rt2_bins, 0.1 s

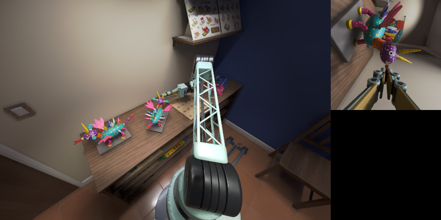R 735 -380 175, 24 97 0, 0 0 100, 5. Camera 44 159 832, 56 -45 -70, -63 -78 0

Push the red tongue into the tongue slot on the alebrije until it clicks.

0 128 128 128 128 128 128 234
